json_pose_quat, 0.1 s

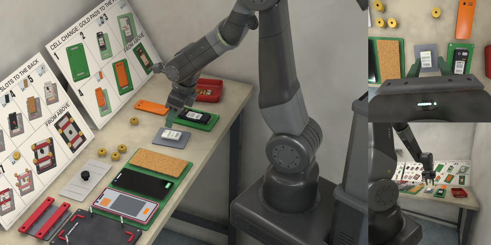R 453 40 68, 27 12 -95, 41 -91 1, 46. Camera -565 1075 1144, 55 -58 -60, -74 -67 -3
{"arm": {"position": [0.453, 0.040, 0.068], "rotation": [0.028, -0.967, -0.206, -0.147], "gripper": 0.046}}

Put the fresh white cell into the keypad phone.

{"arm": {"position": [0.450, 0.053, 0.059], "rotation": [0.031, -0.967, -0.204, -0.148], "gripper": 0.049}}
